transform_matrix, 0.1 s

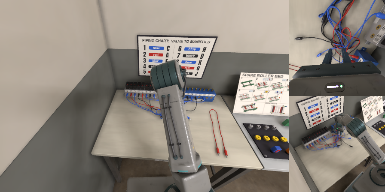R 630 -81 101, 2 -6 -100, 96 29 0, 30. Base. Camera 8 149 706, 75 -2 -66, -2 -100 0
matrix: -0.291 0.956 0.022 0.630 0.954 0.292 -0.059 -0.081 -0.063 0.004 -0.998 0.101; gripper: 0.030
base: 0.000 0.000 0.000

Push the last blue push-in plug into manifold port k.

matrix: -0.008 1.000 0.002 0.606 1.000 0.009 -0.028 -0.108 -0.028 0.002 -1.000 0.100
base: 0.000 0.000 0.001
